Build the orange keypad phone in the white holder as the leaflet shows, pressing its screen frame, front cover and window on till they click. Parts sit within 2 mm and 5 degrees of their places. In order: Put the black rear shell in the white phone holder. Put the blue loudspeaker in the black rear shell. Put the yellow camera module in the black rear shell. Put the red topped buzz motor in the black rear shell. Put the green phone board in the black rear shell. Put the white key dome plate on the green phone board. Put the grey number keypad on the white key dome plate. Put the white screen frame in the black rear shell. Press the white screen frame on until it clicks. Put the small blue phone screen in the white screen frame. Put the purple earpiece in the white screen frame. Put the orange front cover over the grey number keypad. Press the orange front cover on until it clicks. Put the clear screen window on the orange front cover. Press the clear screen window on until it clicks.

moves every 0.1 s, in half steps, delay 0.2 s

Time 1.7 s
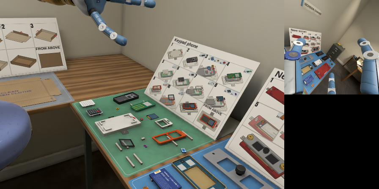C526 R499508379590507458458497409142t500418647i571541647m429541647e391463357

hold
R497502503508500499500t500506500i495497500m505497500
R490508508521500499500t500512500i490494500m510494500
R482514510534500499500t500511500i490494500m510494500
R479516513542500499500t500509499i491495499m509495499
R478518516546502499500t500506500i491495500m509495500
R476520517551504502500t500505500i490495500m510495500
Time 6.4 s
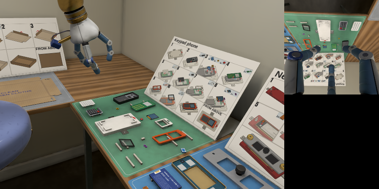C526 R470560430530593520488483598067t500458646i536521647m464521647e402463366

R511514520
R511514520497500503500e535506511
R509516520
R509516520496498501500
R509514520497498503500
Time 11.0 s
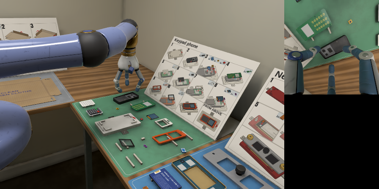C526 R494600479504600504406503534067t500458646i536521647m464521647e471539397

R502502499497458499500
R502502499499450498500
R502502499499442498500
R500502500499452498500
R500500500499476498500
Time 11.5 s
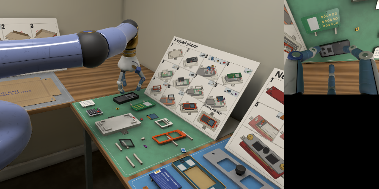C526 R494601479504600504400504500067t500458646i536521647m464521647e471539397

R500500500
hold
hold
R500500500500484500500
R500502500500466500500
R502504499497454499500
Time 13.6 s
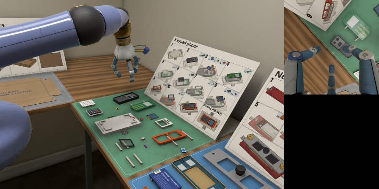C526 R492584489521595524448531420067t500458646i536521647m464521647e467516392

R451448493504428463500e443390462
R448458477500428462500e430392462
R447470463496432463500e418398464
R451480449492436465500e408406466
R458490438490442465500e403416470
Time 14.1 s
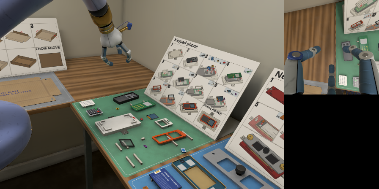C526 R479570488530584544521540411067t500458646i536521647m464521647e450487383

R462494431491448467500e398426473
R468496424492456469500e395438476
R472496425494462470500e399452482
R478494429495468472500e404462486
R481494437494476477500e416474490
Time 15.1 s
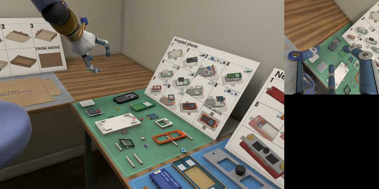C526 R464565455537572559585500447067t500458646i536521647m464521647e402463375

hold
hold
R500500500499498498500
R501496502
R502490506501496496500
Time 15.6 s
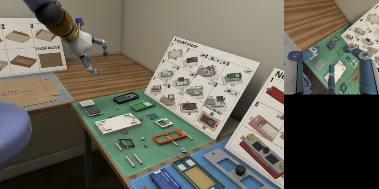C526 R464565453538571559586497448067t500458646i536521647m464521647e400462375

R504484511499490492500
R503478516497484486500
R503470520496480482500
R503464527497476478500
R501464529494472475500
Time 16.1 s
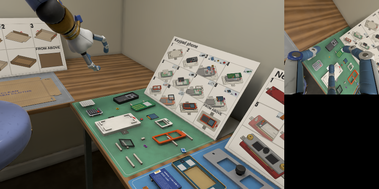C526 R464561456538569562589489457067t500458646i536521647m464521647e398462375

R500464530490468472500e479500511
R496464533489466468500e474502517
R494468534484460465500e476502523
R491476535480458467500e479502524
R491484530476456466500e484504529
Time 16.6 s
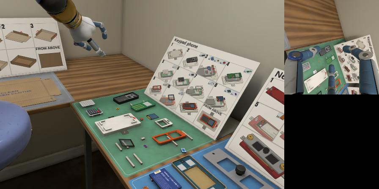C526 R464551464537564567591462485067t500458646i536521647m464521647e392462379

R491496529474456467500e489506531
R492508526470454468500e494506538
R494520521464454470500e501508540
R498532513461454471500e508510542
R502542506460456476500e515512544
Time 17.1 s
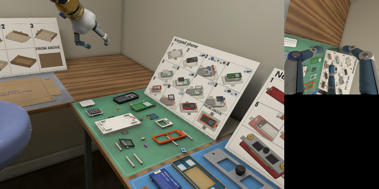C526 R462551472530571563572439534067t500458646i536521647m464521647e390464388

R506548500459456478500e523512543
R511552494460456482500e531514540
R516552490461458484500e536514537
R521550487462462488500e541514533
R522546484465464491500e544514525
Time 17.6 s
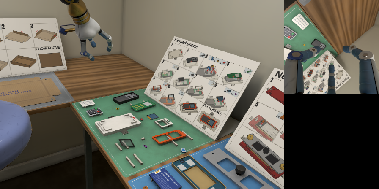C526 R463564472524586545535449579067t500458646i536521647m464521647e397468399

R525542481468466492500e549516519
R529534480472468493500e549514513
R530528482477472493500e547512507
R529524486479476494500e544512504
R529518486483478493500e540512501
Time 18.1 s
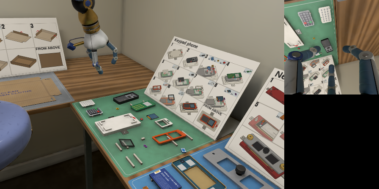C526 R470575467520595525502474597067t500458646i536521647m464521647e410471404

R528512488487480494500e537510496
R524508490490484495500e532508495
R521506493492488496500e526506495
R517504494495492497500e520506495
R511502496497494499500e511504496
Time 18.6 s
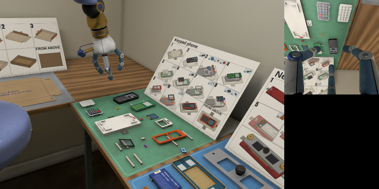C526 R477579464521596516484488598067t500458646i536521647m464521647e419474403

Re506502498
hold
hold
R513514513497500503500
R524530528494500506500
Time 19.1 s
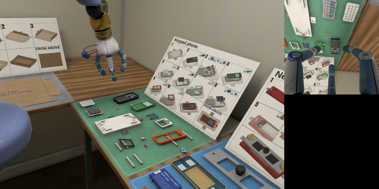C526 R479580463522597515480490597067t500458646i536521647m464521647e421474402

R536546543493500511500
R543552551491500511500
R546560556492500513500
R545564559492498513500
R543560551492498513500
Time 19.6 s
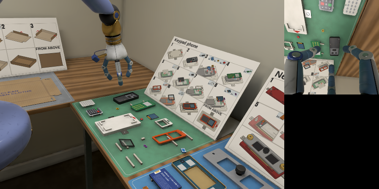C526 R487590473513599508480495598067t500458646i536521647m464521647e434490416

R538558542491500511500
R528552533495500510500
R516542522496500508500
R508522510
hold
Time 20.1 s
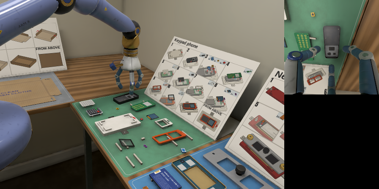C526 R496606484501600500480500598067t500458646i536521647m464521647e446516426

hold
hold
R501514497
R501526497
R501528497
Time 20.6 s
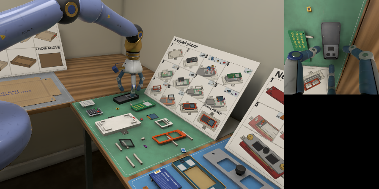C526 R497608485500600500480500598067t500458646i536521647m464521647e446518427

R500522500
R500512500
R500504500
hold
Rt500503500i497499500m503499500
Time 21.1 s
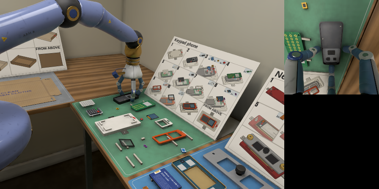C526 R497614484500600500480500598067t500458646i536521647m464521647e447520427

Rt500508500i492496500m508496500
Rt500512500i489494500m510494500
Rt500502499i496498499m503498499
Rt500504499i493496498m506496498
Rt500507497i488493496m511494496
Rt500509498
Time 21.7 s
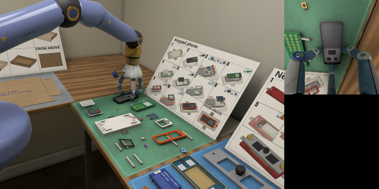C526 R497613484500600500480500598057t500464647i533519647m469518647e447520427

Rm509495497
Ri490493497
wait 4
R500496500
R500492500
R500486500
R499482498
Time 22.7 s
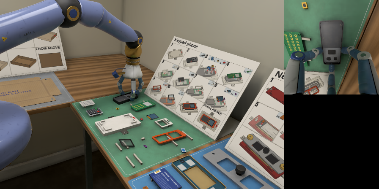C526 R497613484500600500480500598054t500465646i531518646m471517646e447520427

R499480498
R500478500
R500478500
R500480500
R500488500i491492497m508496498
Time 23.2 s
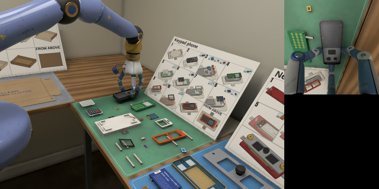C526 R497608484500600500480500598054t500465646i531518646m471517646e446517426

hold
hold
R499486477500502500500
R497474454500504500500
R496474432498506501500
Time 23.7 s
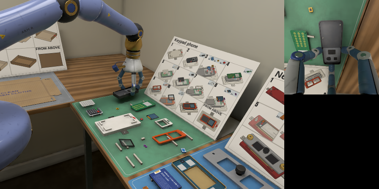C526 R497605483500600499481501598054t500465646i532517646m471517646e446514425

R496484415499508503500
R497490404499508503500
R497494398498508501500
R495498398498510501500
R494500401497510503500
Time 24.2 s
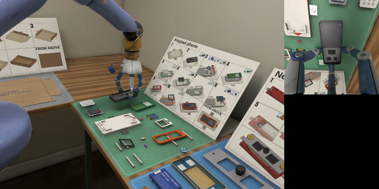C526 R496601460500600499487501599054t500465646i532517646m471517646e444496413

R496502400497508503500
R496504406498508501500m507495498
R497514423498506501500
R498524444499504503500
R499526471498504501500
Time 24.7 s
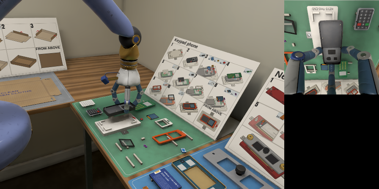C526 R494603435499600499495501600054t500465646i532517646m471517646e443487401

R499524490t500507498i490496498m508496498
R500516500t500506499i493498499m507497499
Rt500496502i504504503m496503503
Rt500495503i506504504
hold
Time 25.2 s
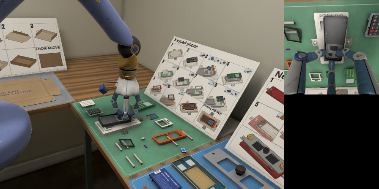C526 R494608431499600498497502600029t500475644i519511644m481511644e445489400

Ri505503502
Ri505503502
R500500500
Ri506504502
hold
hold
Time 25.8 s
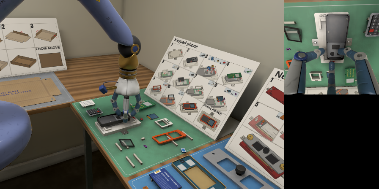C526 R494607431499600498497502600042t500470647i525514646m475515647e445489400

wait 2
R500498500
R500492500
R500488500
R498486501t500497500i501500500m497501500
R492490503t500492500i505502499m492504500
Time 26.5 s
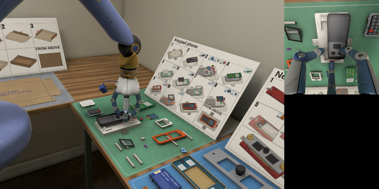C526 R494606431499600498497502600045t500470647i528517647m475515647e444488400

R486492503502502499500t500488500i508504499m489506500
R484494501
R484496501504502499500
R486496503
R488496502502502499500
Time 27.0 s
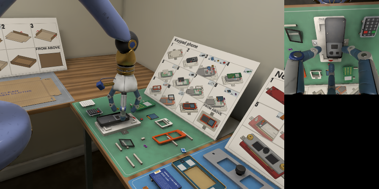C526 R492604431500600499498501600066t500459647i535520647m465520647e441485399

hold
hold
hold
R498510501500498500500
R496522501497498499500
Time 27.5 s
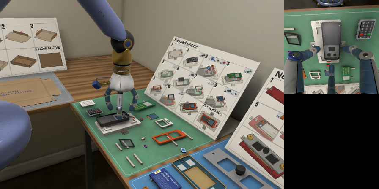C526 R490604432500600500499500600068t500458647i536521647m463521647e440484399

R496526501
R498522501
R500512500
hold
hold
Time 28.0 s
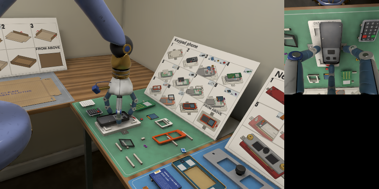C526 R489609432501600499498501600068t500458647i536521647m463521647e442487401

Rt500503500i497499500m503499500
Rt500509500i493496500m508496500
Rt500512500i489494500m511494500
Rt500503499i496498499m504498499
Rt500505498i493496498m507496498
Rt500508497i489493496m511493496
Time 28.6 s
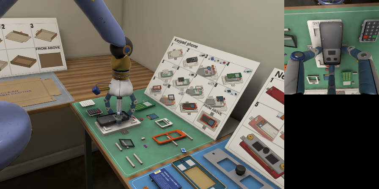C526 R489609432501600499498501600056t500465647i532518647m469518647e442487401

hold
Rt500510498i489492497
Ri490491497m506497499
Rm505499499
Ri490490497m505498499
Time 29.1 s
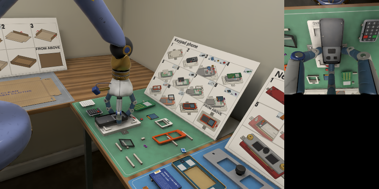C526 R489609432501600499498501600050t500465646i530519646m474515645e442487401

hold
hold
R500496500i491489496
R500492500
R500486500
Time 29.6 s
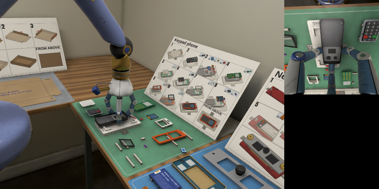C526 R489609432501600499498501600051t500466647i530519646m474515646e442487401

R499482498
R499480498i491488496
R500478500
R501478502
R500480500m503499499
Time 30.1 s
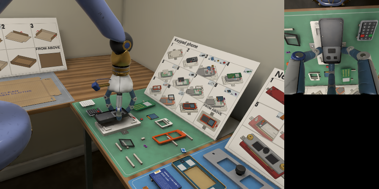C526 R489604432501600499498501600051t500465647i531517646m474515646e440484399

R500488500
hold
hold
R519512500499500504500
R537524498
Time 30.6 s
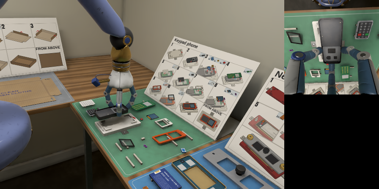C526 R489601432501600499498501600051t500465647i531517646m474515646e439483399

R535530499499500504500
R518528498m502498499
R506516500
R500506500
hold
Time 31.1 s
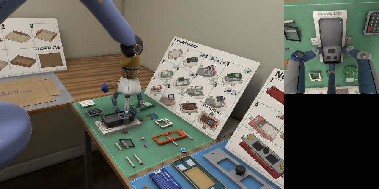C526 R495608432497600499498501600051t500465647i531517646m474515645e446490400

Rm501499500
hold
R500502500
R500504500
R502506499
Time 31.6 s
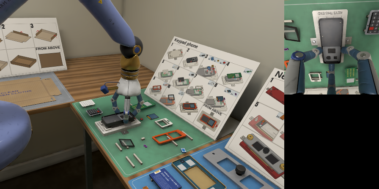C526 R495608432498600499498501600051t500465647i531517646m474515646e446490400

R502506499
R499506498498500501500
R499506498
R500506500
R500504500500498500500
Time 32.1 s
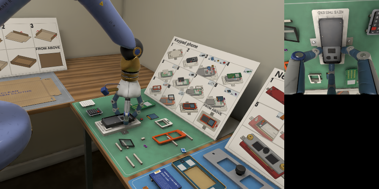C526 R495610432497600498498502600051t500465647i531517646m474515646e447491401

R500502500
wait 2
Rt500505499i495494499m501499500
R500500500t500501500i499500500m500500501
Rt500499500i501500500m499501500
Rt500498500i501500500m498501500
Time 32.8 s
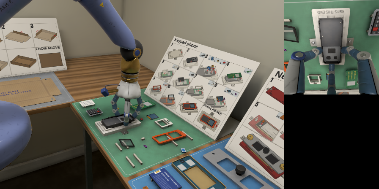C526 R495610432498600498497502600052t500465647i531518647m474515646e447491401

R500500500t500498500i502500500m497502500
Rt500497499i502501499m496502500
Ri503501499m496502500
Rt500499500i502501500m496502500
Ri500500501
